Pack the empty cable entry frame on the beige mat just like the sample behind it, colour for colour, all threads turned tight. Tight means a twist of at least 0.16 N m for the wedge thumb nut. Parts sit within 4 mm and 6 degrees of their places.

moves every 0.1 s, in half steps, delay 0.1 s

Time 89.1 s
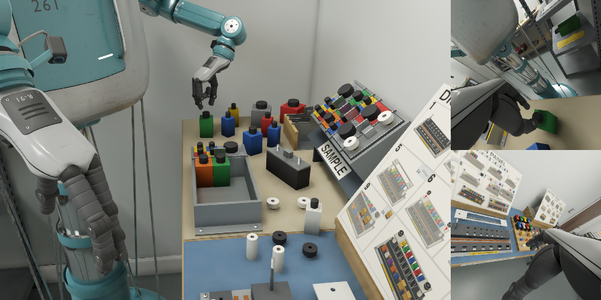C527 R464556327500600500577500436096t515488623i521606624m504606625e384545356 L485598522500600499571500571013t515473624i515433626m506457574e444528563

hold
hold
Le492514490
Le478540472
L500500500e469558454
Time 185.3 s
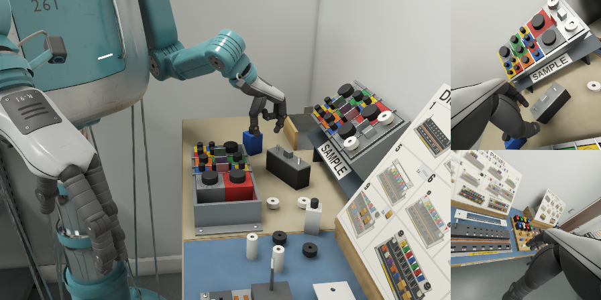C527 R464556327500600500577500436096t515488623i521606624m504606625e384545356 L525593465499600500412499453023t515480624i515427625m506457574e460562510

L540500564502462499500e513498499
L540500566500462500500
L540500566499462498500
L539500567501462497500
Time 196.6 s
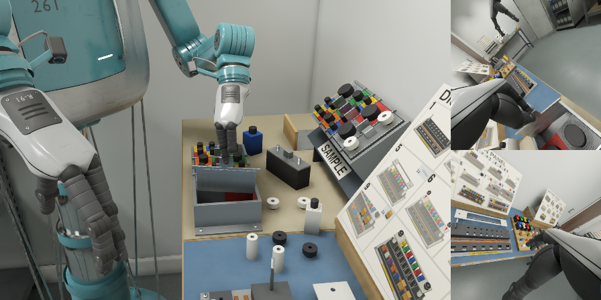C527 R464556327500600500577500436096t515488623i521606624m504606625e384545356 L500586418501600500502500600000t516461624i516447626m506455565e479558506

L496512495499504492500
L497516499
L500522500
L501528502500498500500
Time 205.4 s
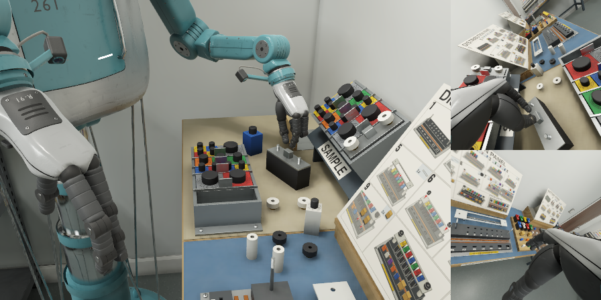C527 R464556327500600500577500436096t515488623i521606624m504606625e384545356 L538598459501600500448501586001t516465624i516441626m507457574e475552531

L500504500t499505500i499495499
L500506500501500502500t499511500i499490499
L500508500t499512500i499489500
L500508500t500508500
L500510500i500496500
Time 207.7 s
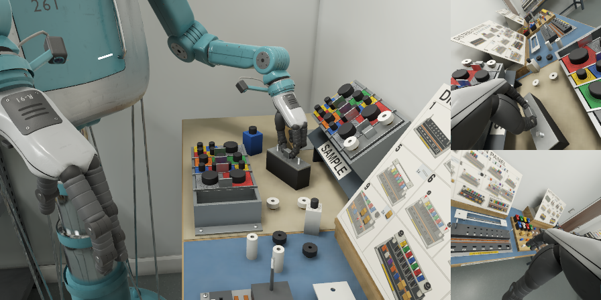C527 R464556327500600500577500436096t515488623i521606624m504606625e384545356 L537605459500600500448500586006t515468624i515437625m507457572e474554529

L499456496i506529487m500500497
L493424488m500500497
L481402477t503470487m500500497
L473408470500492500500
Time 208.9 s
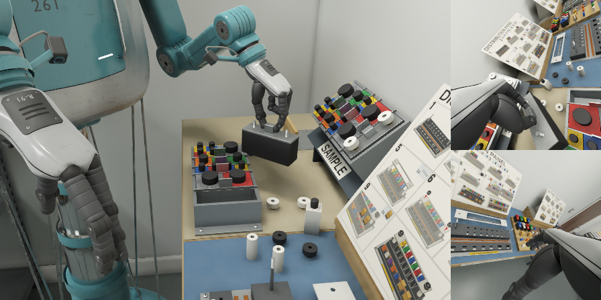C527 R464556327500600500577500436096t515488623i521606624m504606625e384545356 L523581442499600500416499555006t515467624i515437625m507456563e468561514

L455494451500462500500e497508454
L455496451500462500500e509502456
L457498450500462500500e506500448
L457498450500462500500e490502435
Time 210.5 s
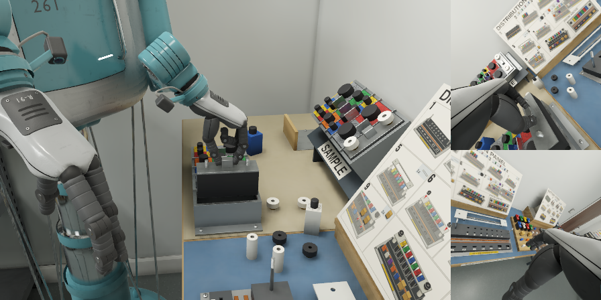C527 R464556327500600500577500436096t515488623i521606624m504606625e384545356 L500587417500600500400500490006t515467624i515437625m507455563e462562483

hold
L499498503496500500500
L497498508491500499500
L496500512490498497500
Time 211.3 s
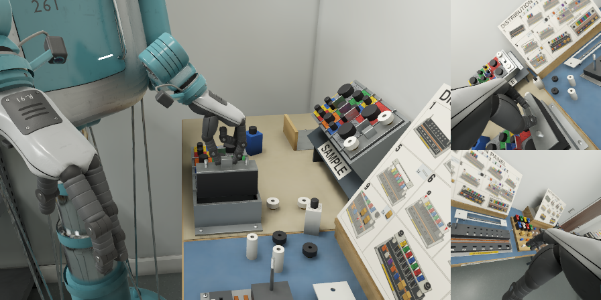C527 R464556327500600500577500436096t515488623i521606624m504606625e384545356 L500588419501600492401500489006t515467624i515437625m507455563e461563488

L501508502
L500506504
L498504505
L500502504
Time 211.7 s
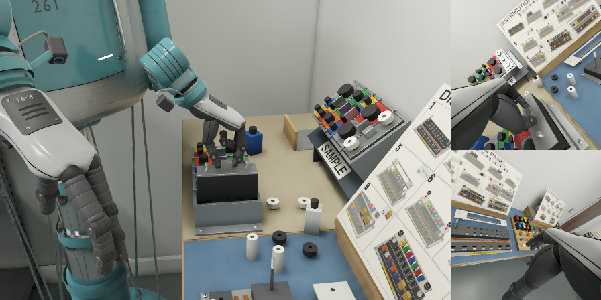C527 R464556327500600500577500436096t515488623i521606624m504606625e384545356 L500590419501600493401500489006t515467624i515437625m507455563e460563489

L501504502
L499508498503500501500
L500512494507500502500
L502524493506500500500
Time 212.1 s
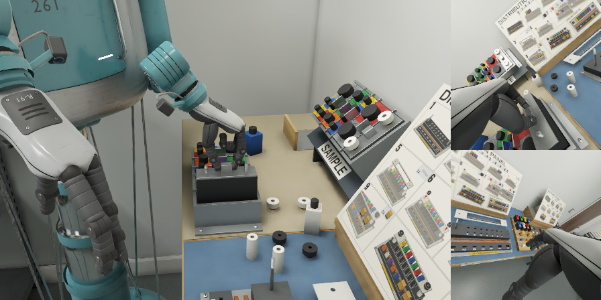C527 R464556327500600500577500436096t515488623i521606624m504606625e384545356 L500592419501600495401500489006t515467624i515437625m507455563e460563488

L500534494504500500500
L499540498
L500540500
L500534500
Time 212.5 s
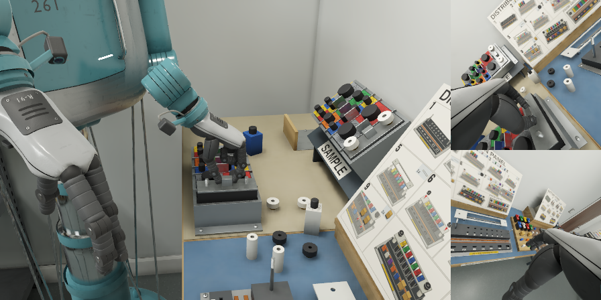C527 R464556327500600500577500436096t515488623i521606624m504606625e384545356 L500601418500600497401500489006t515467624i515437625m507455563e459563488

L498524501
L500510500
L500500500
hold
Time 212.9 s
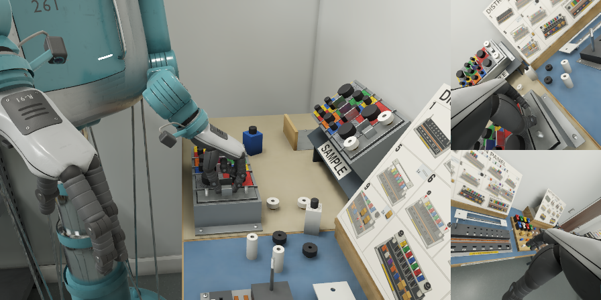C527 R464556327500600500577500436096t515488623i521606624m504606625e384545356 L500604418500600497401500489006t515468624i515437625m507455563e459563489

hold
L500500500502500499500t502484495i503516495
Lt499500500i500501500
Lt500501500i500499500
Lt500501500i500499500
Lt500501500i500498500
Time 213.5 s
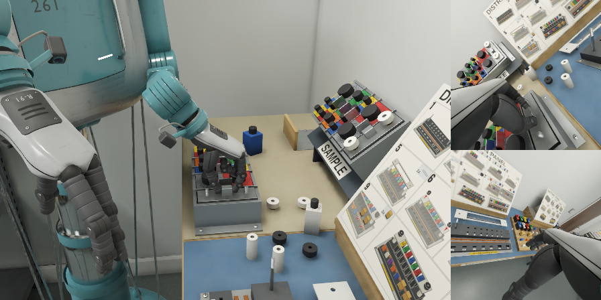C527 R464556327500600500577500436096t515488623i521606624m504606625e384545356 L500604418501600498401501489010t515470624i515435625m507455563e459563488

Lt500502500
Li500498499
Li500499499
L503488501t500502500i500501500m500501505e510498503
L510462503i500501501m500501506
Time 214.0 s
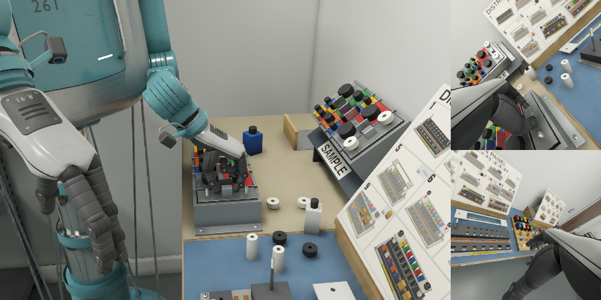C527 R464556327500600500577500436096t515488623i521606624m504606625e384545356 L500604418501600498401500489012t514472624i515433625m507456563e459563488

L534456506t501501500i500500501m500500506
L568474515m499500504
L594492522503500501500m499499504
L601498523e560488511
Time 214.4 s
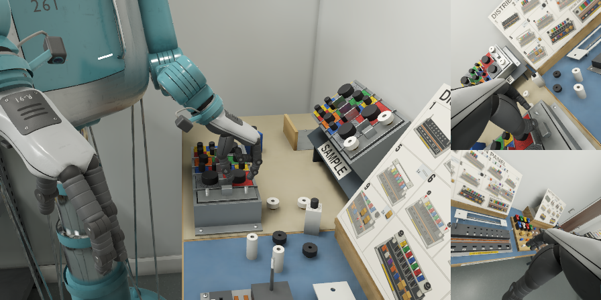C527 R464556327500600500577500436096t515488623i521606624m504606625e384545356 L512597421500600498401500489013t515473624i515433626m506456570e466562489

L603500523m500500502e577480515
L601502523m500500502e573478517
L596514521502500499500m500500502e552480508
L584536519m500500502e529488497
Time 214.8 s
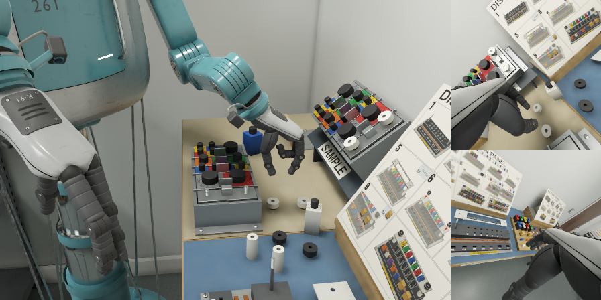C527 R464556327500600500577500436096t515488623i521606624m504606625e384545356 L531598425500600499401500489013t515473624i515433626m506456573e478559491

L563550514e513494495
L533556509500502500500
L511544502
L502524499
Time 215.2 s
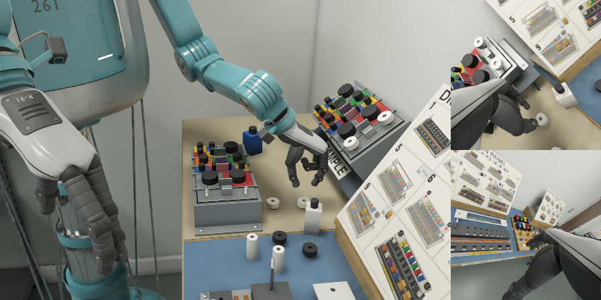C527 R464556327500600500577500436096t515488623i521606624m504606625e384545356 L542609428500600500400500490013t515473624i515433626m506456574e482557490

hold
hold
hold
hold
L500510500t500505500i500495500
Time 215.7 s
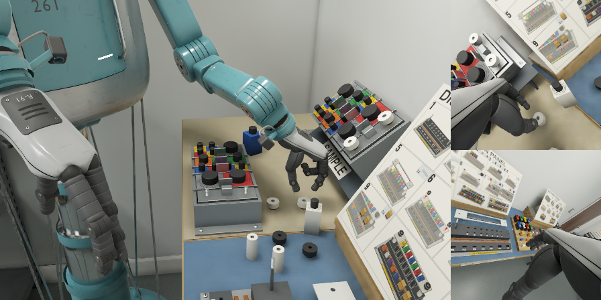C527 R464556327500600500577500436096t515488623i521606624m504606625e384545356 L542610428500600500400500490013t515473624i515433626m506456574e482557490

L501520502t500507500i500494500
L500526500500498500500
L498526501
L500528500
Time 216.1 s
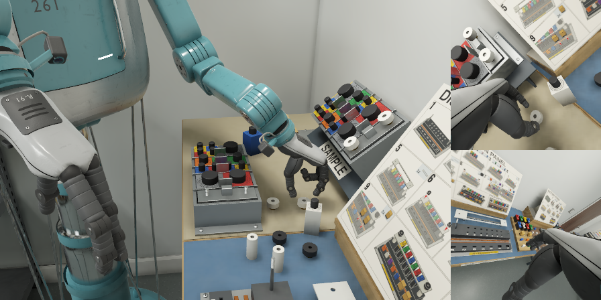C527 R464556327500600500577500436096t515488623i521606624m504606625e384545356 L542615428500600500401500489022t515479624i515427626m506456574e481557489

L500532500
L500522500
hold
hold
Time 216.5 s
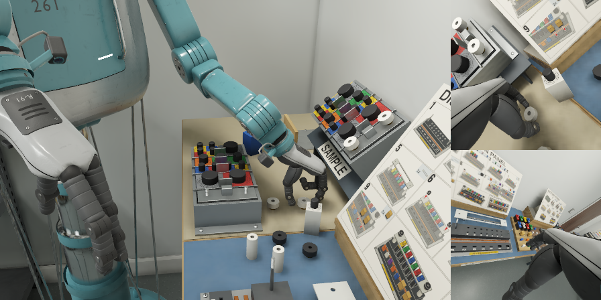C527 R464556327500600500577500436096t515488623i521606624m504606625e384545356 L542619428500600500401500489023t515480624i515427626m506456574e481557488

hold
Lt500494500i500506500
hold
Li500506500
Lt500496500i500507500
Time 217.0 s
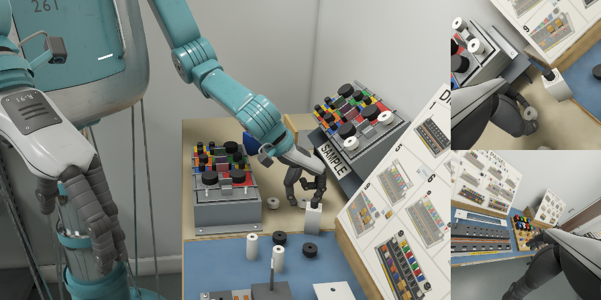C527 R464556327500600500577500436096t515488623i521606624m504606625e384545356 L542619428500600500401500489015t515474624i516432626m506456574e481557488

Lt500496500i500506500
Lt500496500i500507499
Lt500497499i500504498
Lt500493498i501508497m500500498
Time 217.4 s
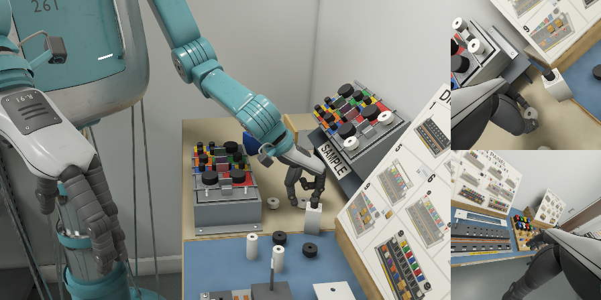C527 R464556327500600500577500436096t515488623i521606624m504606625e384545356 L542619428500600500401500489012t515473625i515436626m506456574e481557488

Lt501489497i502511497m500500497
Li502510497
L500484500t501489497m500500497
L497456499i501510497m500500497
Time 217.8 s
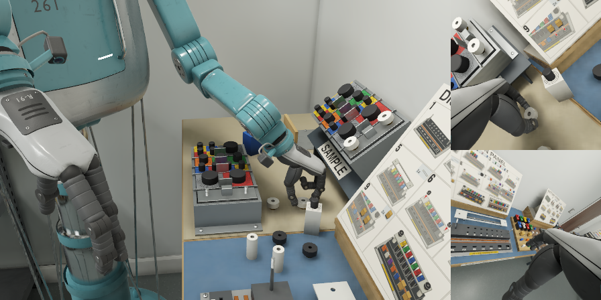C527 R464556327500600500577500436096t515488623i521606624m504606625e384545356 L542618428500600500401500489011t515473624i516437625m506456571e481557488

L486432497m500500497
L469416493500498500500
L447420486500492500500m500500497e499500503
L424438480500480500500e495500487
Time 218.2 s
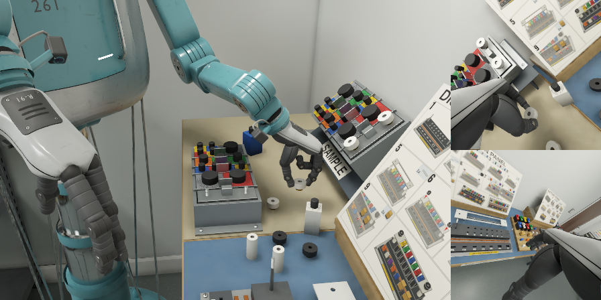C527 R464556327500600500577500436096t515488623i521606624m504606625e384545356 L536602426500600499401500487011t515473624i515437625m506456568e480558490

L409462475502474499500e473506470
L399482472503472501500m500500497e452512459
L405494475501476502500e448510460
L426498479500482500500
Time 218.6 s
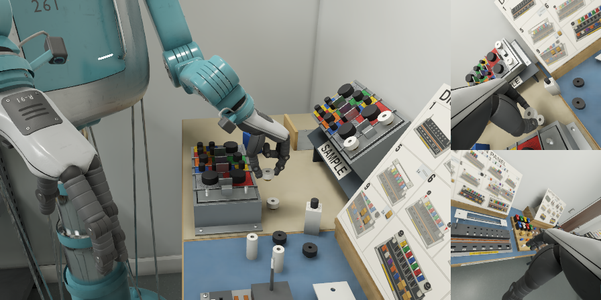C527 R464556327500600500577500436096t515488623i521606624m504606625e384545356 L516597421500600500405500469011t515473624i515437625m506456564e472560483

L452500486500490500500m500499498
L478502493
hold
L500500500501500502500
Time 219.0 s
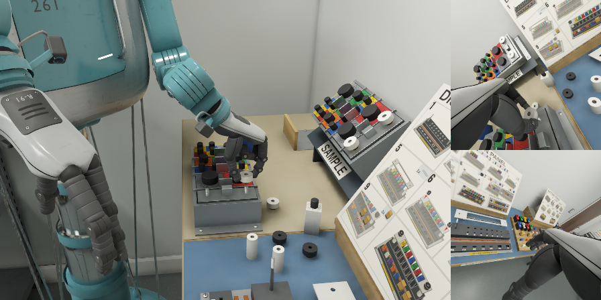C527 R464556327500600500577500436096t515488623i521606624m504606625e384545356 L510597419500600500406500465012t515473624i515437625m507455563e468560481

hold
hold
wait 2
L502506499
L502512499
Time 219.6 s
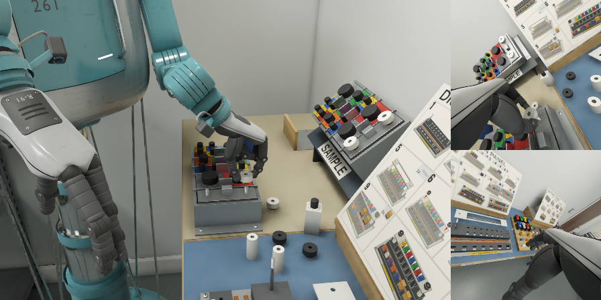C527 R464556327500600500577500436096t515488623i521606624m504606625e384545356 L510597419500600500406500465012t515473624i515437625m507455563e468560481

L500512500
L500508500
L500508500
L500508500
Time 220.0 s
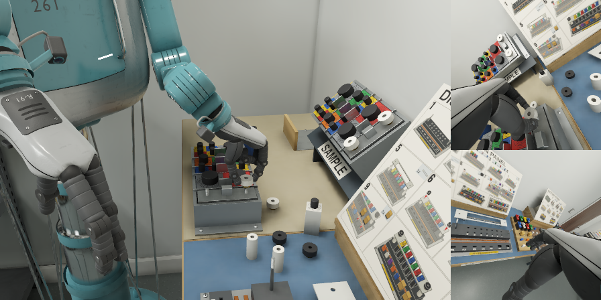C527 R464556327500600500577500436096t515488623i521606624m504606625e384545356 L510599419500600500406500465012t515473624i515437625m507455563e468560481

hold
hold
hold
L500504500t500485496i502515496
L500508500t501483495i503516495
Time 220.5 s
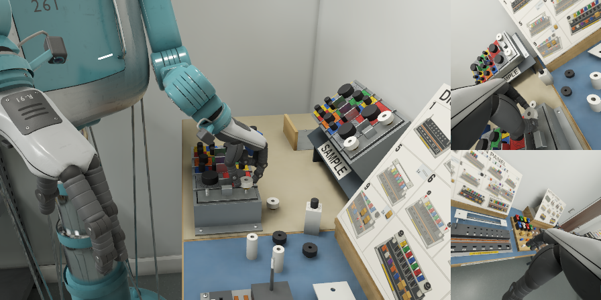C527 R464556327500600500577500436096t515488623i521606624m504606625e384545356 L510600419500600500406500465012t515473624i515437625m507455563e468560481

L500510500i503517494
L500510500t501483495
hold
L500502500499506498500
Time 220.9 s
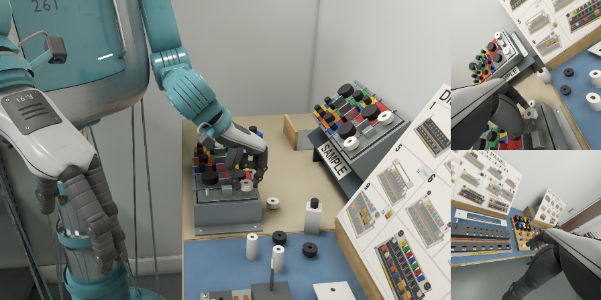C527 R464556327500600500577500436096t515488623i521606624m504606625e384545356 L510602419500600500406500465011t515472624i516437625m507455562e467560481

L500498500499540498500
L502498499500576500500e538502577
L502500499500594500500
L500500500500598500500
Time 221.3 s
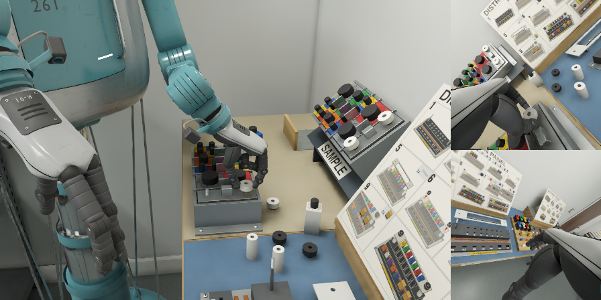C527 R464556327500600500577500436096t515488623i521606624m504606625e384545356 L511602419500600500400500509011t515472624i515437625m507455562e474560494

L500500500500600500500
L500500500500600500500e578460579
L500500500499600503500
L500500500499600503500
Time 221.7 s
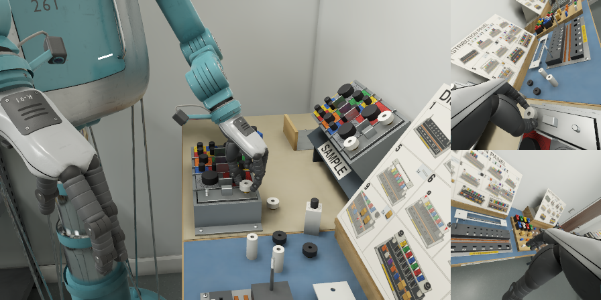C527 R464556327500600500577500436096t515488623i521606624m504606625e384545356 L510602419501600500425501566011t515472624i515437625m507455562e484556507

L500500500499600503500
L499500503501600502500
L501500502501596502500
L503500501499592503500
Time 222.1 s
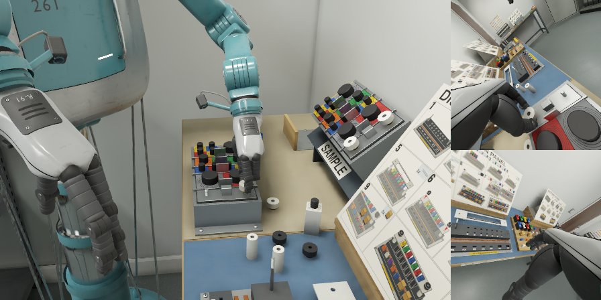C527 R464556327500600500577500436096t515488623i521606624m504606625e384545356 L510602419501600501488500599011t515472624i515437625m507455562e501543514

L503500501499590503500
L503500501500590500500
L502500499500592500500
L502500499501596502500
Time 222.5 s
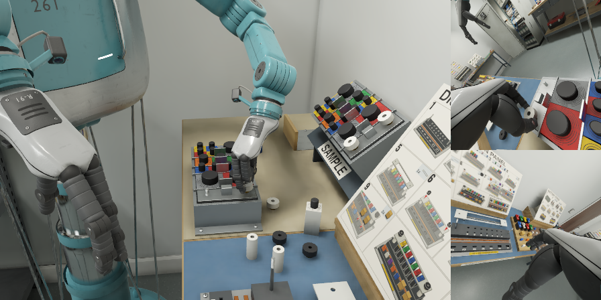C527 R464556327500600500577500436096t515488623i521606624m504606625e384545356 L510602419501600500557500582011t515472624i515437625m507455562e511533503

L502498499501576502500
L502498499501538502500
hold
hold
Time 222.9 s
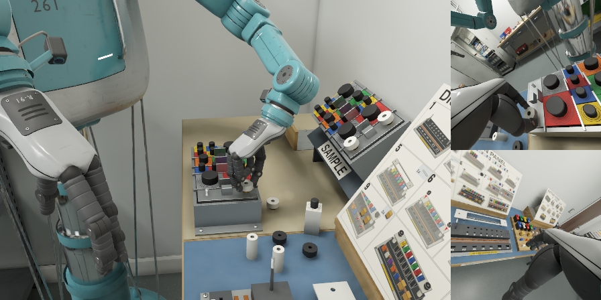C527 R464556327500600500577500436096t515488623i521606624m504606625e384545356 L510602419499600500581501558011t516472624i515437625m507455562e512533495

L502498499500498500500t501484496i503516495
L502496499500494500500t500492498i501508498
L501492502500482500500t500501500i499500500
L501486502500450500500i500499500
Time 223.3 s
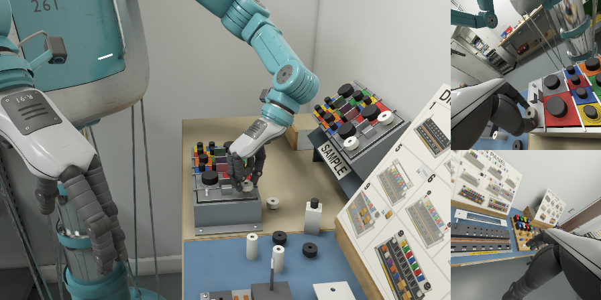C527 R464556327500600500577500436096t515488623i521606624m504606625e384545356 L510602419499600500578500563012t515472624i515435626m507455562e512533496

L500482500499418498500t500502500i500499500e505490573
L498488501500406500500t500502500i500499500e495498575
L498496501500406500500i500499499e472524562
L497500499500408500500i500497499m500501504
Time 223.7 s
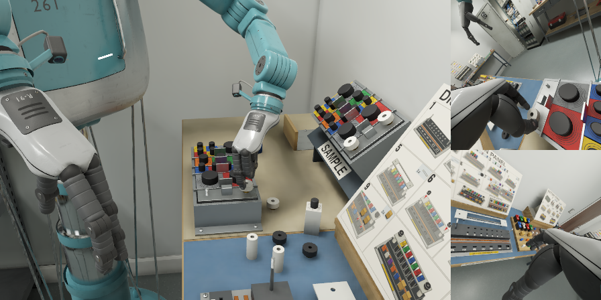C527 R464556327500600500577500436096t515488623i521606624m504606625e384545356 L510600419500600500535500594015t515474624i515434626m507455562e512532507

L497500499500408500500m500501506e451548534
L500500500498404501500i500498500
L502502499497400499500m500500506
L502500499499398498500m500500502
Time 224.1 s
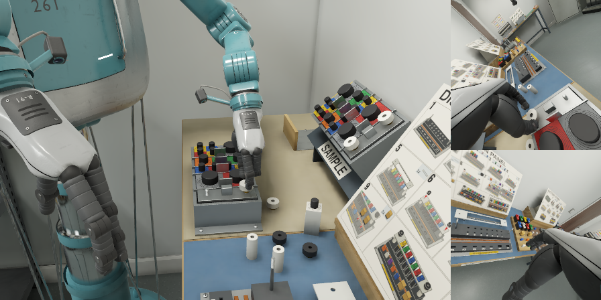C527 R464556327500600500577500436096t515488623i521606624m504606625e384545356 L510599419499600500468500595016t515475624i515431625m507456568e502542515

L500500500502398499500m500500502
L500502500502396499500m500500502
L500502500502396499500t500501500
L498502501502398499500m500500502e429534411
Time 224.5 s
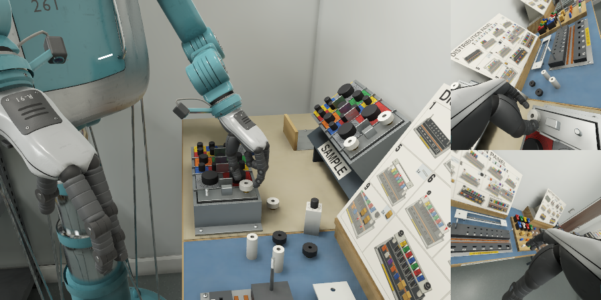C527 R464556327500600500577500436096t515488623i521606624m504606625e384545356 L510599419500600499413500549017t515475624i515431625m507456571e485555507

L496502501502398499500m500500502
L497502499502398499500
L497502499503398501500m500500502e455496393
L495508498503414501500e477488412
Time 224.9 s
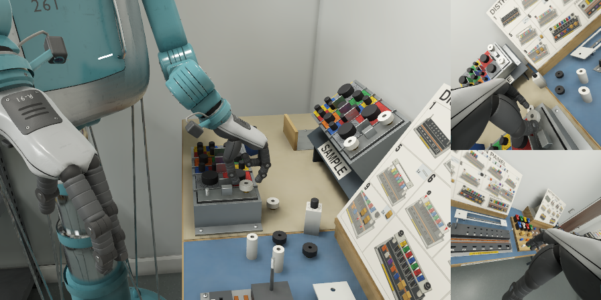C527 R464556327500600500577500436096t515488623i521606624m504606625e384545356 L511600419500600499405500468017t515476624i515431625m507456574e469560483

L495518498503440501500e497486441
L498518501502466499500e505490468
L500508500502486499500
hold
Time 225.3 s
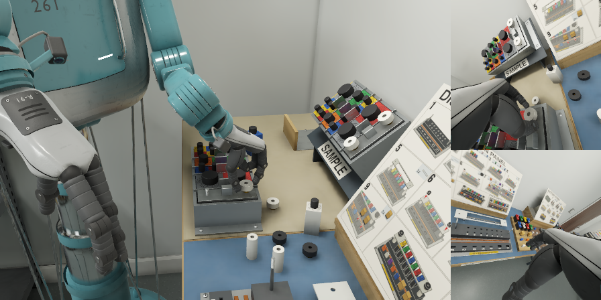C527 R464556327500600500577500436096t515488623i521606624m504606625e384545356 L510602419501600500419500442017t515476624i515431625m507456574e469558475

hold
L498500501i500499500
Lt500496500i500504500
hold
hold
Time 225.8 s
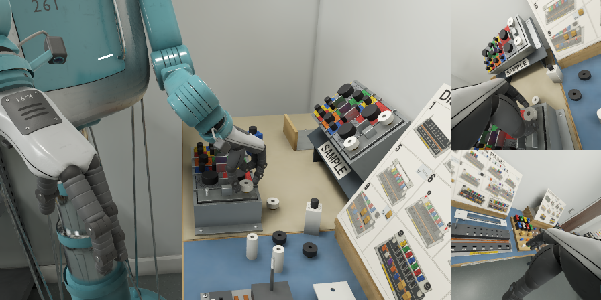C527 R464556327500600500577500436096t515488623i521606624m504606625e384545356 L510602419500600500419500442015t515474624i515432625m507456574e469558475

Lt500497500i500504500
Lt500501500i500501500
Lt501494499i501507499m500500499
Lt501488497i502512496m500500497
Lt501484496i502516495
L500500500500528500500m500500497
L502500499500570500500t501484495i502516495m500500497
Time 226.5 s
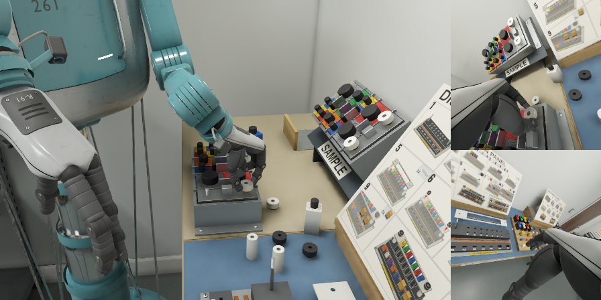C527 R464556327500600500577500436096t515488623i521606624m504606625e384545356 L510602419500600500418500443010t515471624i516436625m507456572e469559477

L500500500500598500500m500500497
L500500500500606500500m500500497e554498606
L500500500500608500500m500500497
L500500500501610502500
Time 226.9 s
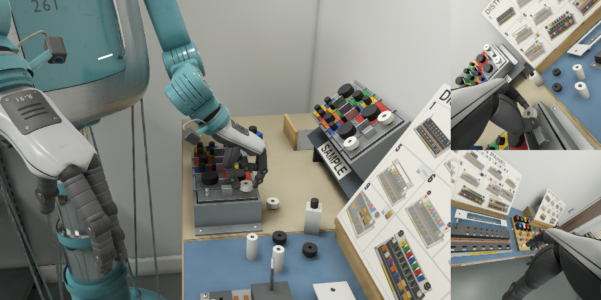C527 R464556327500600500577500436096t515488623i521606624m504606625e384545356 L510602419501600500400501499010t515471624i515436625m507456569e476560492

L500500500499610503500m500500497e578456590
L500500500498610501500
L501500502498608501500m500500497
L500502500499608503500
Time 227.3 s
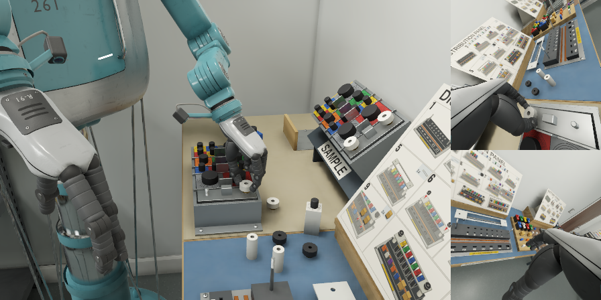C527 R464556327500600500577500436096t515488623i521606624m504606625e384545356 L510602419501600500436500577010t515471624i515435625m507456565e495548513

L500502500501604502500
L503500501501594502500m500499499
L503500501501588502500
L503502501501584502500
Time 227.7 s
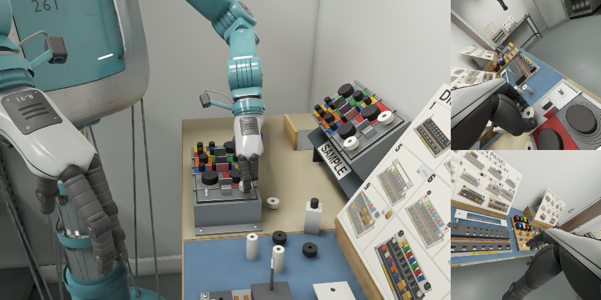C527 R464556327500600500577500436096t515488623i521606624m504606625e384545356 L510602419501600500503500600010t515471624i515435625m507456563e510534511

L503502501501584502500e529470452
L503500501501590502500
L502500499501600502500
L499500498499582503500
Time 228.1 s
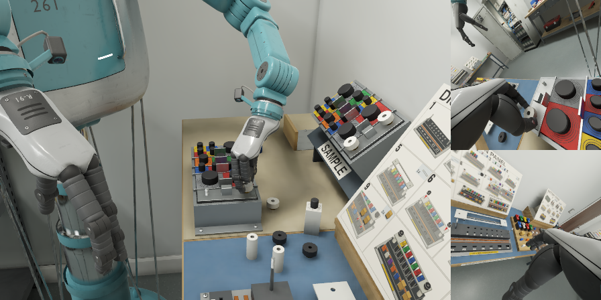C527 R464556327500600500577500436096t515488623i521606624m504606625e384545356 L510602419500600500561500579010t516470624i515435625m507455563e514530499

L499498498498544501500
hold
L500500500
hold
